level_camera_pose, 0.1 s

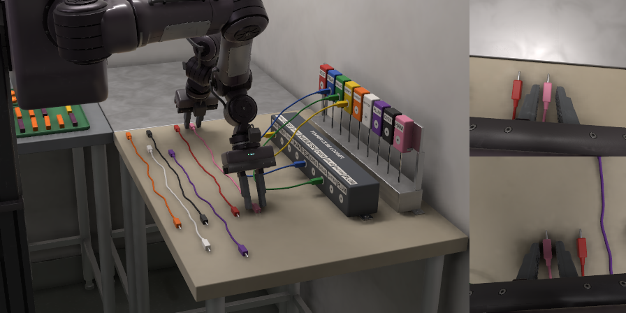R 47 794 1553, 16 88 -44, -94 0 -35, 23. L -117 795 2040, -15 88 45, 95 0 32, 23. Base. Camera 812, 0 40 92, 100 0 0
R512699638516588456406500465023 L471699760485588545595500532023 B500500500

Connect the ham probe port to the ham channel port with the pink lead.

R512699638516588456406500465000 L471699760485588545595500532000
